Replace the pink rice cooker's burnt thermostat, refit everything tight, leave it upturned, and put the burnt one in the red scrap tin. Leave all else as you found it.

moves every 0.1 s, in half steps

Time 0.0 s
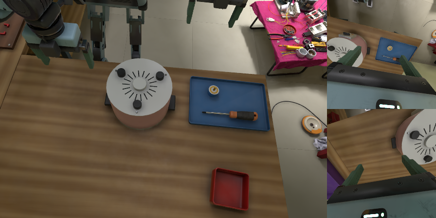C566 R444626338500600499600500495110e375583369 L541612369500600501600500495110e585567432

hold
R500494500 L500494500
R500478500e502500496 L500480500e496474507
R500460500498500499500e504494497 L499462502498500499500e494452511
R499448502e506480501 L499450502e493442512
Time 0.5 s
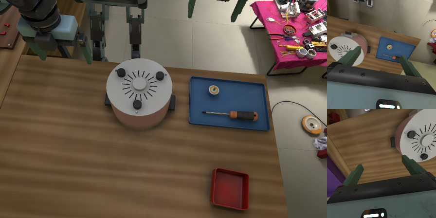C566 R444619338500600498600500495110e375582369 L541606370500600500600500495110e584562433

R499448502499500502500e507472504 L499448502e492442511
R500456500e508470507 L500456500499500502500e493448508
R502460501500500500500e505468507 L502460501e496450507
R500460500e507466508 L502458501500500500500e494444506
R500468500e506468510 L498466499e492442502
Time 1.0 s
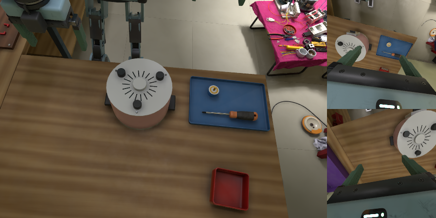C566 R444606338500600498600500495110e377573371 L541593370500600499600500495110e582546435

R501484498503500499500e504480509 L499482497503500499500e494452499
R501502498e503498504 L500498496
hold
hold
hold
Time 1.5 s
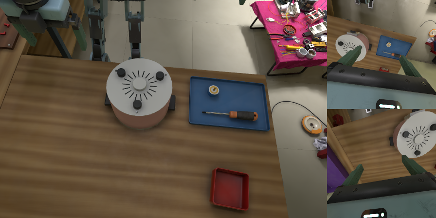C566 R444606338500600499600500495110e378571371 L541593369500600501600500495110e581540435

hold
hold
B501503500
B503507500
B505511500
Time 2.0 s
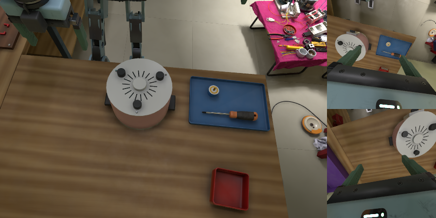C566 R445606337500600499600500495110e379571371 L543592369500600501600500495110e583540434

R504500497 B506516499
B507520499
B509523499
B510526500
B512529500
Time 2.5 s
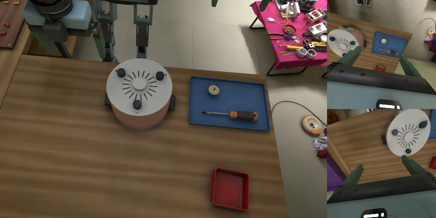C566 R457606332500600499600500494110e390571366 L555592363500600501600500495110e594540429

B513531499
B513533499
B514535499
B514537499
B514538499
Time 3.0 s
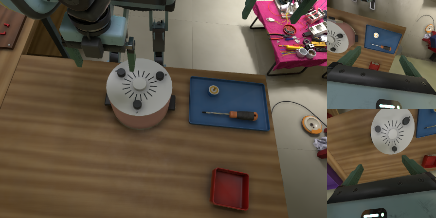C566 R476606323500600499600500494110e408571358 L573592354500600501600500494110e612540420

B515537499
B515537499
B514536499
B514535499
L501500503 B513533499
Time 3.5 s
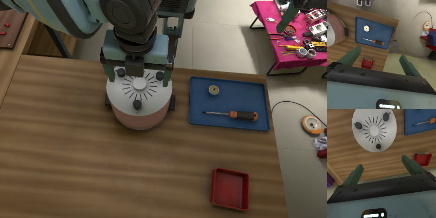C566 R495606314500600499600500494110e427571349 L593592344500600501600500494110e632540411

B512530499
B511528499
B510525499
B509522499
B507518500
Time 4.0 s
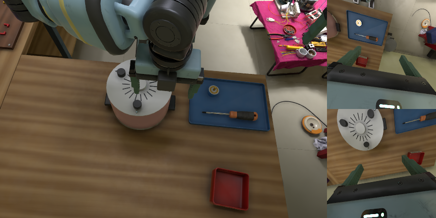C566 R509606308500600499600500493110e442571343 L606592338500600501600500494110e646540403

B505514500
B504510500
B503506500
hold
hold
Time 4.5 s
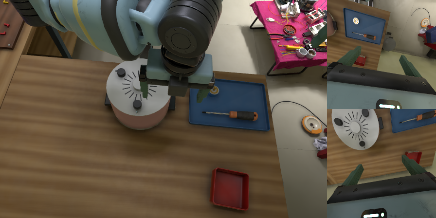C566 R512606306500600499600500493110e446571340 L610592336500600501600500494110e651540401

hold
hold
hold
hold
E488500
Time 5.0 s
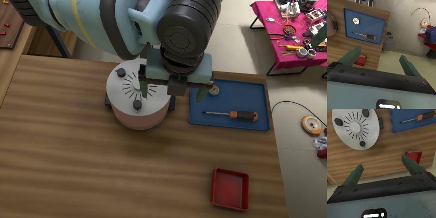C566 R512606306500600499600500493110e446571340 L610592336500600501600500494110e651540401

E461500
E429500
E405500
E400500
E416500
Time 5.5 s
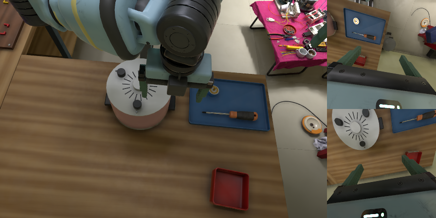C566 R512606306500600499600500493110e446571340 L610592336500600501600500494110e651540401

E448500
hold
hold
hold
hold
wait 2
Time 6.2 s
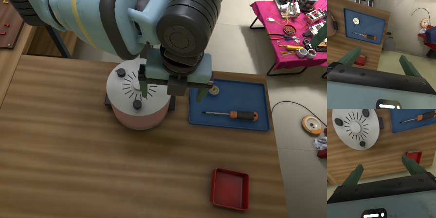C566 R512606306500600499600500493110e446571340 L610592336500600501600500494110e651540401

R496504506500510494460e482494503
R491508513501520488460e458492509
R483512525503536478460e433508512
R476518534502552468460
R472520538506560464460
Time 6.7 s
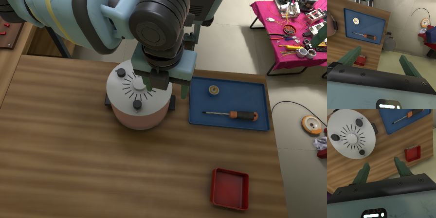C566 R509609311516599498593484467063e432573343 L610592336500600501600500494110e651540401

R470520540510564461460e400558532
R472520540514564459460
R470520540518562459466
R470518538521558457500
R470520540525556456500
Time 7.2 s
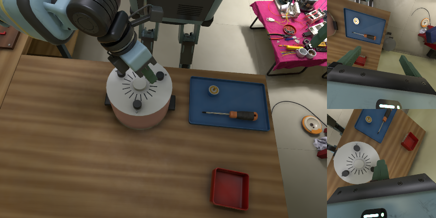C566 R501614322550586491548464420000e406588356 L610592336500600500600500494110e651540401

R470520540531554456500
R470518540533550456500
R468518540537546454500
R468518538539544454500
R474524532534536462500
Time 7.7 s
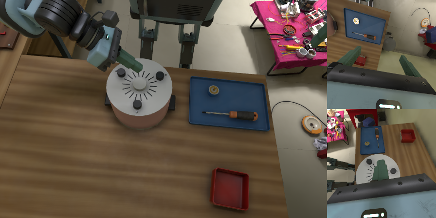C566 R492619333577562485492486401000e385600380 L610592336500600501600500494110e651540401

R481530523524526472500
R491534513513514483500
R496530504504506494500e493504518
R500520500e498498504
hold
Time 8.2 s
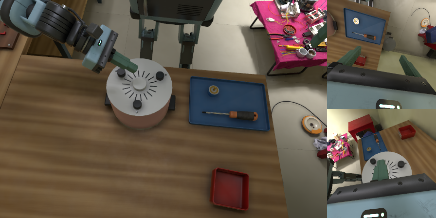C566 R490627337583553481477500403000e381602390 L610592336500600501600500494110e651540401

hold
hold
hold
L500500498498500502500
L500502496496502502500
L500504492494504504500
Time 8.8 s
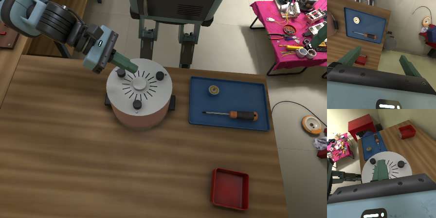C566 R490627337583553481478500403000e381602390 L610593335499600499600501493110e651541401

L497506488492506508500
L495506484491508511500
L495508482487508511500
L495508480483510513500
L493508476481512515500e521536509
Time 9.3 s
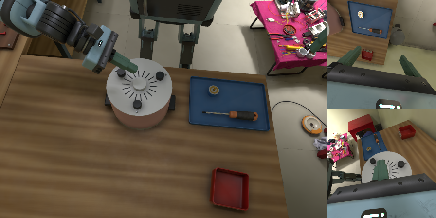C566 R490627337583553481478500403000e381602390 L608595331487598487598511483110e656548402

L490506473479512515500
L488504469477514515500
L484504467473514518500
L482498465469516520500
L480496463467516520500
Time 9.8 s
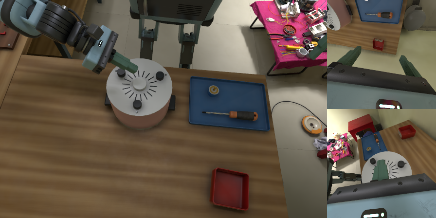C566 R490627337583553481478500403000e381602390 L604595322468588466592520466110e662562404

L475492459463516520500
L472486460461518520500
L470484464463516522500
L473494478475510522500
Re500502500 L476512495495502520500e501566488
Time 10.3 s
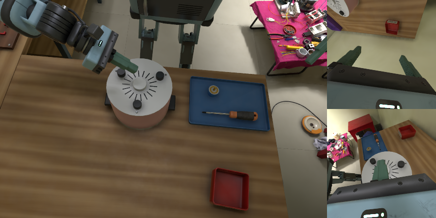C566 R490627337583553481478500403000e381602390 L597593313447567449582526449110e665582403

L474524506511500517500e499558484
L467526510517500515500e495542476
L461528512519502515500e492536474
L455526513519504513500e490538467
L451524513519506511500e488536463
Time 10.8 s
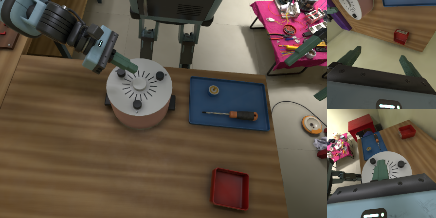C566 R490627337583553481478500403000e381602390 L586600316436566461576545453110e663594396

L445520515519508509500e485528459
L441516518518510507500e481522453
L437516518518512503500e479518447
L437512520518514499500e477510443
L435512524516514497500e477502445
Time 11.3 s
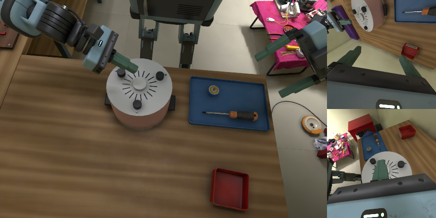C566 R490627337583553481478500403000e381602390 L569605321431570480569555454110e657600382

L437510526514514495500e475496445
L442510528513514491500e473490446
L444510529513514489500e471484446
L450510529511514485500e469476448
L456510529509512483500e467472450
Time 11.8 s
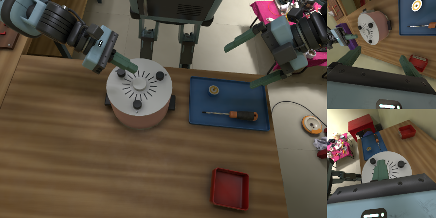C566 R490627337583553481478500403000e381602390 L553607329438578497569553451110e650597367

L462510528509510479500e471466454
L468514528507510478500e469462456
L474512526505510478500e470460462
L481512523503508476500e472454468
L487512521503504476500e472454472
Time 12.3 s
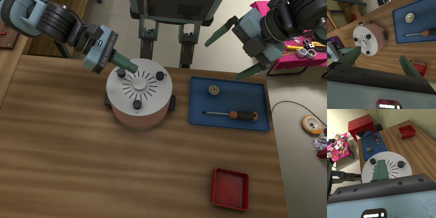C566 R490627337583553481478500403000e381602390 L546611336457590506575540448110e641586355

L491512519501502476500e470458474
L497510516499502476500e471458478
L501510512499502476500e475452483
L505508510499500476500e475456485
L506506508497498478500e475456489
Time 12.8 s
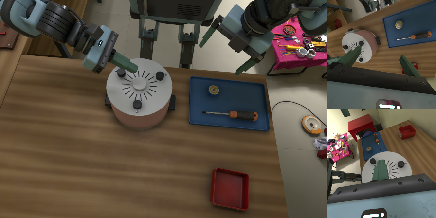C566 R490627337583553481478500403000e381602390 L546614340479598505582521447110e634574350

L508508506497498480500e480460493
L510506503497498482500e482466495
L512504501497498484500e482468497
L512504501497498484500e488470499
L510500501497498488500e488476499
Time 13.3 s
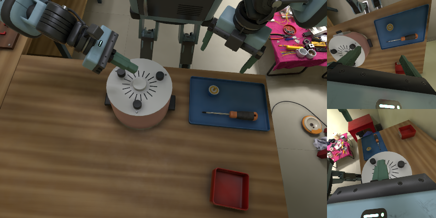C566 R490627337583553481478500403000e381602390 L549615341495600502585505448110e629564349

L508500502497498490500e488484499
L506502500498500492500e492488498
L504502500498500494500e494492498
Le494492500
hold
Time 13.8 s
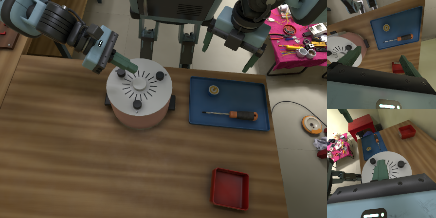C566 R490627337583553481478500403000e381602390 L550615341500600500586500449110e627560349

hold
hold
hold
R500502500 L486504501500500500460
R500504500 L466508502500500500460
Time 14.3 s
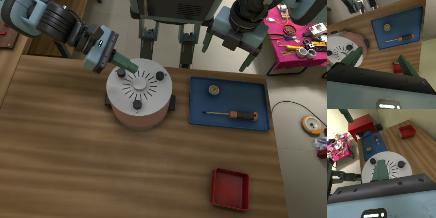C566 R490627337583553481478500403000e381602390 L548616341500600500586500449094e626560348

R498506500 L438514504500500500460
R498508500 L414520507500500500460
R498508498 L400524508502500500473e401494458
R500506500 L396524508
L396524508
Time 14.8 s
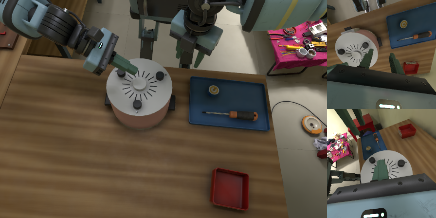C566 R490629337583553481478500403000e381603390 L523622343501600501586500449046e602559338

R500500500 L402524508
L420530507
L444534505
L470534502e470510496
L490532501
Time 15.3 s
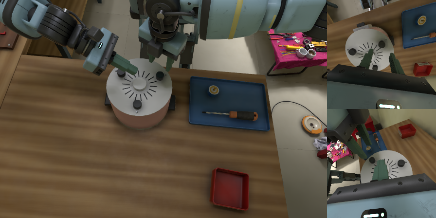C566 R490629337583553481478500403000e381603390 L507630344501600501586500449046e583563334

L498518500
hold
hold
R500516502 L502514500500498502500
R502536502 L502534502
